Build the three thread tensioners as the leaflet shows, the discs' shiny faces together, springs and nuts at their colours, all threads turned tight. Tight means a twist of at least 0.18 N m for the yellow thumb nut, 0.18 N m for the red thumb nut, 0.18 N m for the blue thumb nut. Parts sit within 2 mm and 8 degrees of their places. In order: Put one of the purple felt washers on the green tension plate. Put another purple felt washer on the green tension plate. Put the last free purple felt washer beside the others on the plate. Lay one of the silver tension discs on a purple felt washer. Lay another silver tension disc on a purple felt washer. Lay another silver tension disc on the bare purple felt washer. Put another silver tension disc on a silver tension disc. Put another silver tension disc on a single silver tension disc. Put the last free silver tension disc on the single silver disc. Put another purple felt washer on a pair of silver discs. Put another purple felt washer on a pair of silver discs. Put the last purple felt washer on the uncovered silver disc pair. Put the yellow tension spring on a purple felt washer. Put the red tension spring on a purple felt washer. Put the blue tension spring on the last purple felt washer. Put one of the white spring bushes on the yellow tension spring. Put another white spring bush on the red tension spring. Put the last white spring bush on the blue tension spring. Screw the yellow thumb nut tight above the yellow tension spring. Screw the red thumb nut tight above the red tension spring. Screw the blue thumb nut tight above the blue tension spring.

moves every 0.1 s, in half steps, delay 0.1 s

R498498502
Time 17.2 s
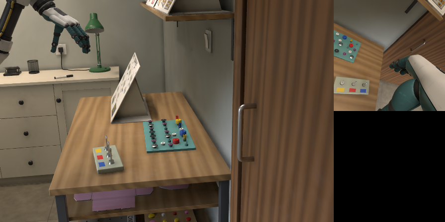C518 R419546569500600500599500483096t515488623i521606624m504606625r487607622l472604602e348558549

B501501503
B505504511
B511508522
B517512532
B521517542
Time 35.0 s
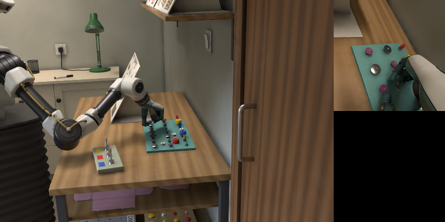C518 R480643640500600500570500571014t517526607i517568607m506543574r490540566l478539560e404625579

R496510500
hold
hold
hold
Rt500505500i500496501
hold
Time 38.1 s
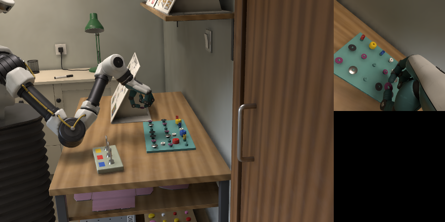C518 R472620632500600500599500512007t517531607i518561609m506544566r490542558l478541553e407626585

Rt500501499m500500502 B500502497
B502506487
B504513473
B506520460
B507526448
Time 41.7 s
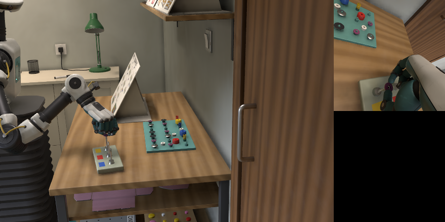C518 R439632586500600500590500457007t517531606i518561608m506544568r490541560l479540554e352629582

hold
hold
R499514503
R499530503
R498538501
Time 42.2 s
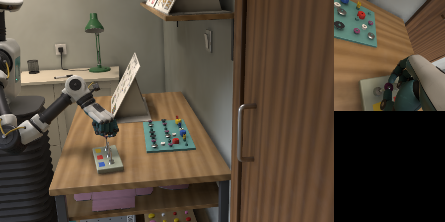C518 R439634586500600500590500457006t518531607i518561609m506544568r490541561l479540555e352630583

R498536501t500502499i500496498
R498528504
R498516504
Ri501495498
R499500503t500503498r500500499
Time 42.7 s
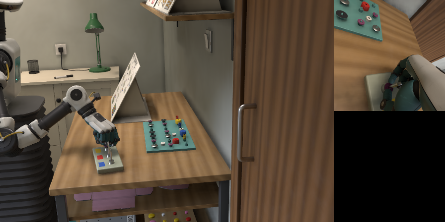C518 R439643586500600500590500457006t518532607i518560609m506544568r490541561l479540555e348633585

Rt500502498i501496498m500500499
Ri501495498l500500499
Rt500502499i501496499
R499494503t500501500i500499500l500501500
Rt500499500i500501500m500500501l500500501
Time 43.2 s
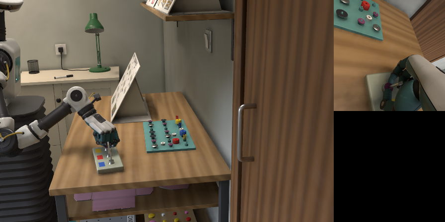C518 R439643586500600500590500457006t518532607i518560609m506544567r490541560l478540554e347633585

Rt500496500i499504499
R499490503t499494500i499506499
R497476502i499507499m500500503r500500502l500500502
R498460501t499498500m500500503
R499442503i500502500m500500504
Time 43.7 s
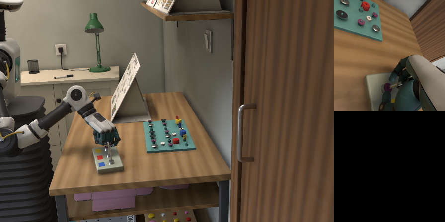C518 R439641586500600500590500457014t518526607i517566608m506544569r490541560l478540555e348633584

R503434505500502500500m500500504r500500502l500500502
R526444512m500499504r500500502
R554462523500504500500r500500502
R581486534m500500501r500500502l501500501
R595506542498504501500r500500502
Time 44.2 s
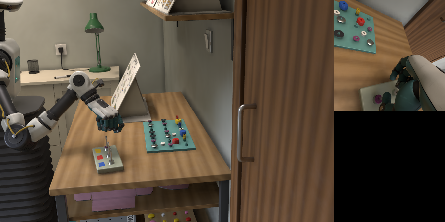C518 R445628589500600501590500456015t517526607i517568608m506543575r490541563l478540558e362631592

R600520546497504499500
R596524544499504498500r500499501l500499501
R595530542499504498500r500499501
R591532540
R572528533499504498500
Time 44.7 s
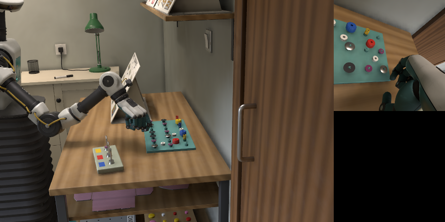C518 R471634599499600501588501453015t517526607i517568608m506544575r490540566l478539559e382626619

R549520521
R524512511
hold
hold
R498496501499500498500
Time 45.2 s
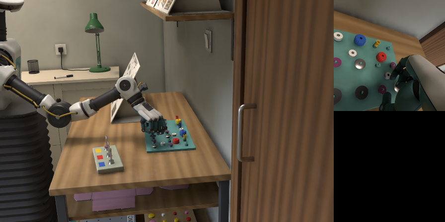C518 R483639605499600501587501451015t517526607i517568608m506544575r490540566l478539559e388620626

R498498501
R498516501
R498532501
R498532501
R498522501
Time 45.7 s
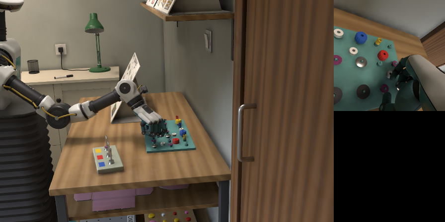C518 R483643604500600500587500451015t517526607i517568608m506544575r490540566l478539559e387622626

R498510501
hold
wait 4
R497496499
hold
hold
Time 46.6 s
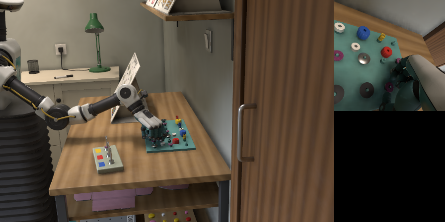C518 R483646604500600500587500451015t517526607i517568608m506544575r490540566l478539559e386623626

hold
Rt500505500i500495500
hold
Ri500495500
Ri501495500
Ri501495500
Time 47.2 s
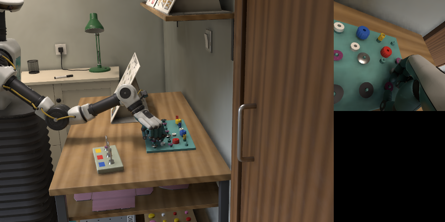C518 R483646604500600500587500451008t517531607i518563608m506544575r490540566l478539559e386623626

Rt500497500i501495500
Rt500499499i500499499m500500499
Rt500503498i500497498m500500497r500501498l501500498
R497492502r500500497
R497484502t501504499i501496498m500500497l501501497
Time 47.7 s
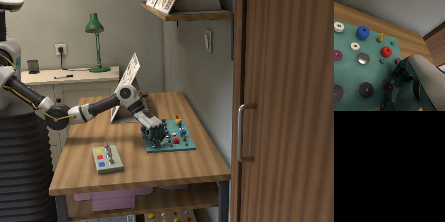C518 R483646604500600500587500451007t517530606i518560608m506544573r490540565l479539558e386623626

R493472497i501495498m500500497r500500497
R483458487m500500497r500500497l500500498
R464450473500502500500m500500497r500500497l500500498
R442452456
R427454444500502500500t499503498m500500497r500501497l500501498
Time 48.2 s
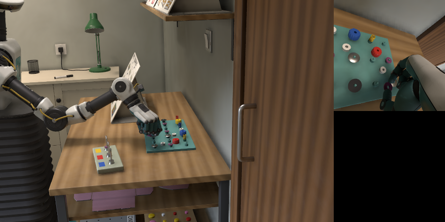C518 R478638600500600500587500451006t518531607i518560608m506544568r490540561l479540555e385623623

R420460437
R419466435
R419474435m500501498r500501499l500501499
R416480434501502502500
R416486434
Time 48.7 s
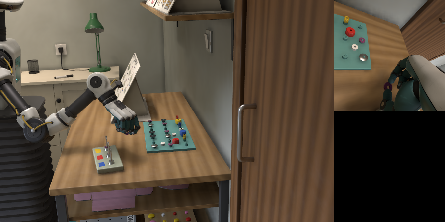C518 R458630583501600500587499450006t518531607i518560608m506544565r490541558l478541553e373628601

R426494442500502500500
R445500457
R466504476
R486500492501500502500
hold
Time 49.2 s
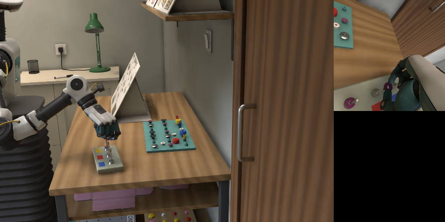C518 R443630571501600500586500449006t518531607i518560608m506545564r490542558l478542553e352620572

hold
hold
R497500499
R497506499
R498510501
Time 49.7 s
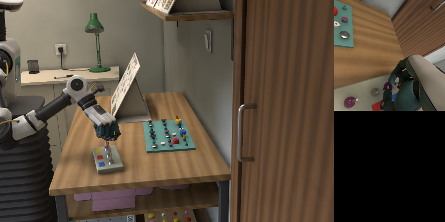C518 R443630571500600500586500449006t518531607i518560608m506545564r490542558l478542553e351619571

R498510501
R498506501
hold
hold
hold
R499512503
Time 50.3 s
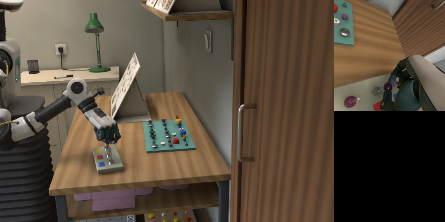C518 R443633571500600500586500449006t518531607i518560608m506545564r490542558l478542553e350620572

R499528503
R498538501
R498536501
R498528501
R497516502
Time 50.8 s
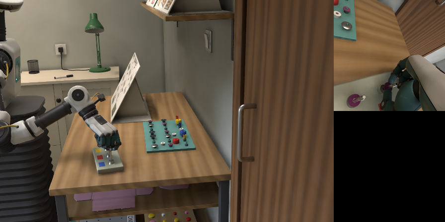C518 R443640571500600500586500449006t518531607i518560608m506545564r490542558l478542553e348623574

R498506504
hold
hold
R498496501
Rt499502498i501496498
R498494501t500501499i500499499
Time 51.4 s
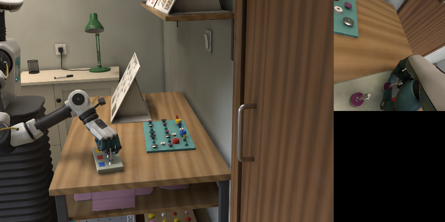C518 R443643571500600500586500449006t518531607i518560608m506545564r490542558l478542553e347625575

Rt500499500i500501500
Rt500496501i499503500
R498492501t500494501i500505500
R498476501t500495500i499507500m500499504r500500502l500499502
R499460503t500498499m500500506l501497503
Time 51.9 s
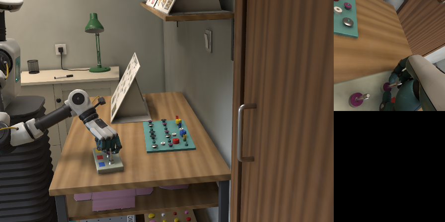C518 R443642571500600500586500449012t518527608i518564608m506545564r490542558l478542553e347624574

R499442503m500500506r500499506l501498504
R500436504i500500499m500500505l500500502
R517444523500492500500m500499504r500499505l500500502
R538462545500484500500m500499503l500500502
R556480564500482500500
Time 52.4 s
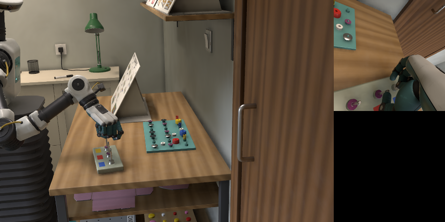C518 R446629574500600500588500452015t518526607i517567608m506544573r491540565l478540557e353621574

R567494576500482500500l500500502
R570502581498484501500
R567506581497486499500
R567508581499486498500
R569512580499486498500
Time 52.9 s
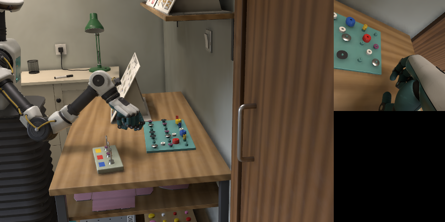C518 R464629593499600500594501466014t518526606i517567607m506543574r491540566l478539559e375628604

R569512580499486498500
R568514578499488498500
R567516576500488500500
R567516576502486499500
R567518576501486497500
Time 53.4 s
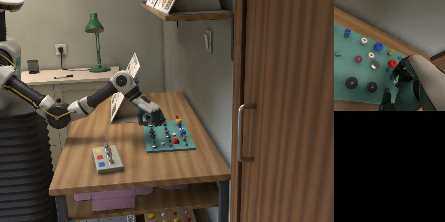C518 R482634614499600500598501478014t518526606i517567607m506543574r491540566l478539559e387621626

R563520574499486498500
R549516559499488498500
R534510540501490497500
R517504520
hold
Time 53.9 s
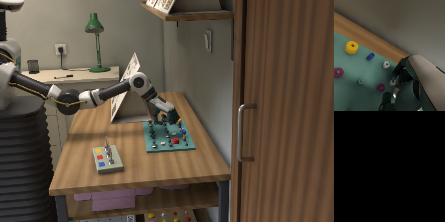C518 R496639629499600500599501489014t518526606i517567607m506543574r491540566l478539559e395610637

hold
R496498500
R497500499
R498516501
R498532501
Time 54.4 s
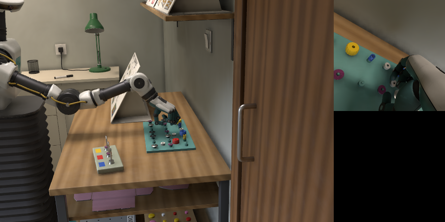C518 R497639629500600500599500489014t518526606i517567607m506543574r491540566l478539559e395610637

R497534502
R498520501
R497508502
hold
hold
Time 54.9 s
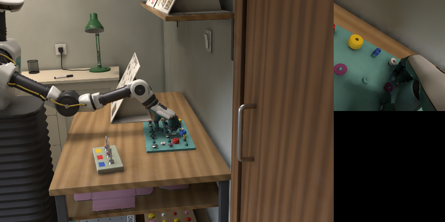C518 R496646629500600500599500489014t518526606i517567607m506543574r491540566l478539559e394612637

R498496501
hold
Rt500505500i500495500
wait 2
Rt500502500i501495500
Rt500501500i501495500
Rt500502500
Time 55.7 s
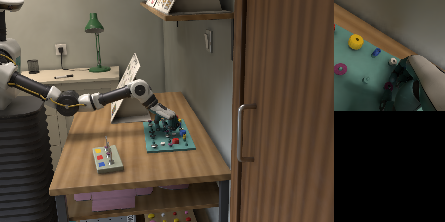C518 R497646629500600500599500489007t518531607i518562608m506543574r491540566l478539559e394612637

Rt500500499i500499499
Rt500502498i500498498m500500498r499500498l501500498
Rm500500497r500500497
R497490502t501504498i501496499m500500497l501500497
R494480499m500500497r500500497
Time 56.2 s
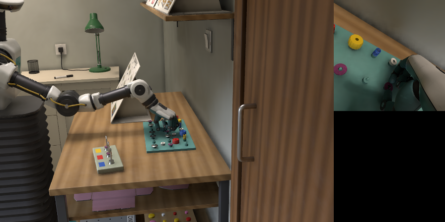C518 R497646629500600500599500489006t517531606i518560607m506543572r490540564l479539558e394612637

R488468489500506500500m500500497r500500497l500500498
R477460472500512500500m500500497l500500498
R462460446500516500500m500500497r500500497l500500498
R448462424500518500500
R441466417500518500500m500500497r500501498l500501498
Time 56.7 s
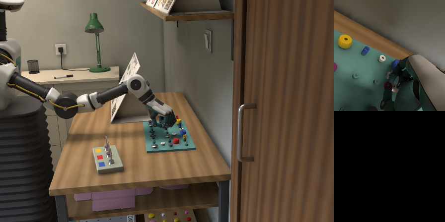C518 R492639623500600500598500482005t518532606i519561608m506544568r490540560l479539555e392615634

R440470415500516500500
R437474414498514501500
R439476413499514503500m500501499r499501499l500501499
R439478413501514502500
R439480413500514500500
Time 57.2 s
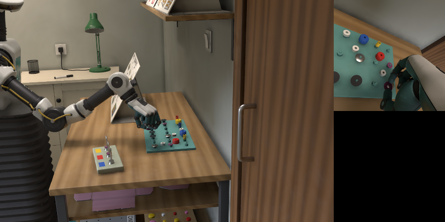C518 R477632600500600500595500467005t518532606i519561608m506544565r490541558l479541553e384623617

R439484413500512500500
R439486413500514500500
R439488413501514502500
R439490413501514502500
R438494412498516501500
